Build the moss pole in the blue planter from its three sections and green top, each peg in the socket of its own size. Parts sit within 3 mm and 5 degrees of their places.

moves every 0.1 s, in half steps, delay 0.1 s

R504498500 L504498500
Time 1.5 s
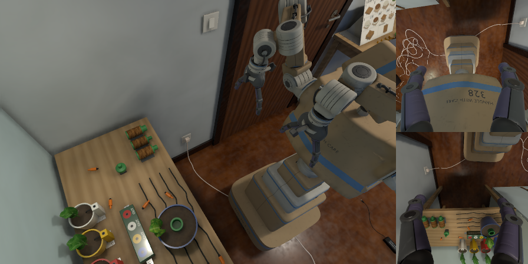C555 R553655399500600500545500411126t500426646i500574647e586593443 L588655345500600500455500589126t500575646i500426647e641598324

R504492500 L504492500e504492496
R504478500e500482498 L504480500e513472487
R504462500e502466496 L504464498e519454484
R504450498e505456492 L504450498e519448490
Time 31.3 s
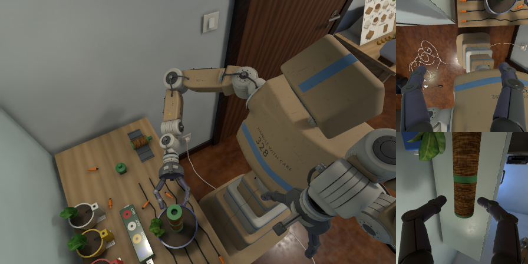C555 R483690311508507401600496508055t500464646i500536646e485658433 L556636280500600500448500586126t500575646i500426647e613571263

R447496557527518488500t500506500i500491499e510448545
R442500553529518488500t500502500i500497500
R440502551531516485500i500501500
R438504551531518485500
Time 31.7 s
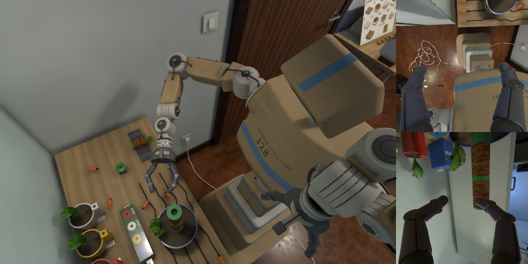C555 R470690324497527404599486493046t500467646i500530646e488648442 L556636280500600500448500586126t500575646i500426647e613571263

R438506551529518486500
R442508551529518486500
R444510555531518485500
R448512555531516487500
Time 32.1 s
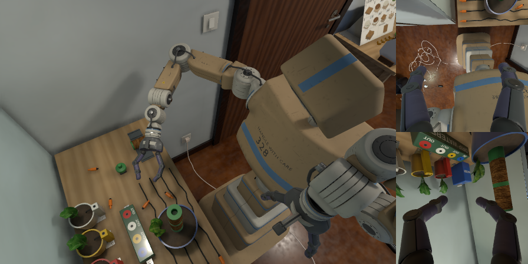C555 R456693336489548413594478476050t500466646i500533646e489643445 L556636280500600500448500586126t500575646i500426647e613571263

R449514557531518487500
R453516558531518485500
R457518562531518485500
R461520564531518487500e489476483
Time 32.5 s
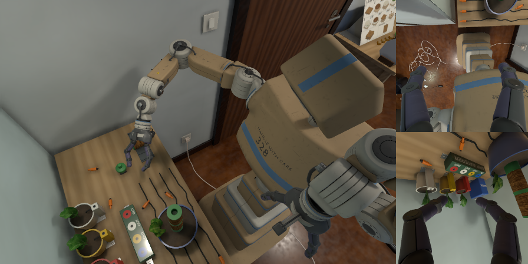C555 R444698350485568428587475458051t500466646i500533646e488639444 L556636280500600500448500586126t500575646i500426647e613571263

R465522565531518487500e488478477
R470522567531518487500e488478475
R476524568531516485500
R480526568531516485500
